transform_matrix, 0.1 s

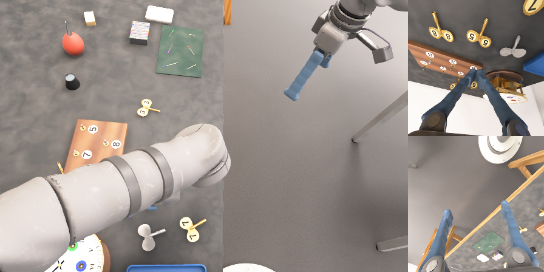R 563 -162 190, 0 0 -100, -41 91 0, 124. L 482 304 71, 19 52 -83, -96 26 -6, 0. Camera 275 297 702, 39 -29 -87, -40 -91 13
right matrix: -0.910 -0.415 0.000 0.563 -0.415 0.910 0.000 -0.162 0.000 0.000 -1.000 0.190; gripper: 0.124
left matrix: -0.189 -0.963 0.193 0.482 -0.815 0.264 0.516 0.304 -0.547 -0.060 -0.835 0.071; gripper: 0.000

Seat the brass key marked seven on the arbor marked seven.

left matrix: -0.123 -0.985 0.122 0.457 -0.902 0.162 0.400 0.280 -0.413 -0.060 -0.909 0.069
